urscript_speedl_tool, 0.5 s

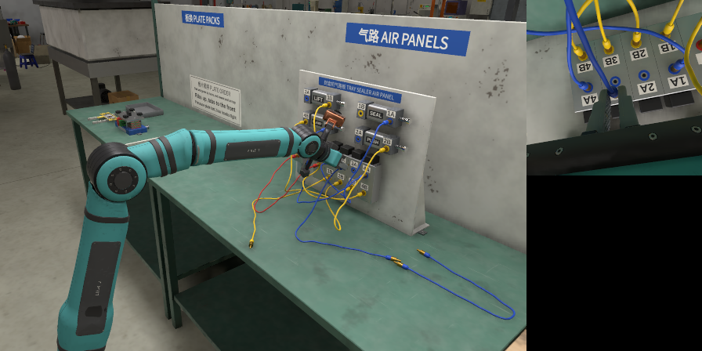R 267 539 1284, 65 57 50, -61 0 79, 12. Base. Camera 1597, 0 41 91, 100 0 0

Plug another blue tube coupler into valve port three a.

speedl(in_tool([0.015, 0.001, 0.049, 0.00, 0.00, 0.00]), a=5)
rq_move(255)
set_base([0.000, 0.000, 0.000])
